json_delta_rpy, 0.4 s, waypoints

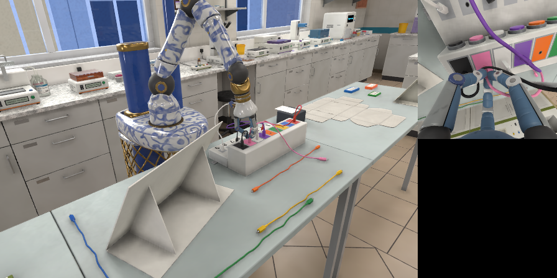R 416 168 142, 11 16 -98, 65 74 19, 0, tips 0 -10 146, 3 6 146, -7 5 146. Base. Camera 1070 -587 593, -70 58 -42, 65 76 -4

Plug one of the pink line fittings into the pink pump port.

{"arm": {"position": {"x": -0.1, "y": 0.1, "z": 1.3}, "rotation": {"roll": 0.5, "pitch": 0.2, "yaw": 0.1}, "thumb": {"thumb_x": 0.0, "thumb_y": 0.1, "thumb_z": -3.0}, "index": {"index_x": -1.0, "index_y": -4.1, "index_z": -6.0}, "middle": {"middle_x": 4.1, "middle_y": -4.1, "middle_z": -6.0}}, "base": {"forward": -0.1, "left": 0.2, "turn_left": 0.0}}
